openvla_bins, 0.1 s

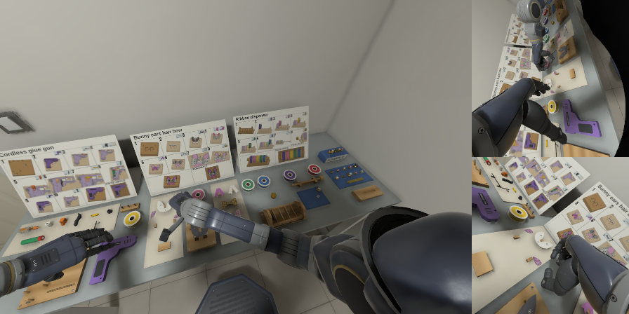R -226 228 647, -13 61 78, -72 -60 34, 12, tips 18 28 107, 18 66 107, 7 44 74, -10 40 66, -21 38 58. L -414 281 434, -24 50 83, -75 45 -48, 96, tips 15 12 123, 21 -106 124, 4 -106 125, -13 -107 122, -28 -104 102. Base. Camera 687, 0 -69 -73

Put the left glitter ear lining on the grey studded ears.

121 130 134 121 141 131 32 128 128 128 128 128 128 128 128 128 128 128 128 128 128 128 128 128 128 128 128 128 255 128 128 128 128 128 128 128 128 128 128 128 128 128 128 128 128 128 128
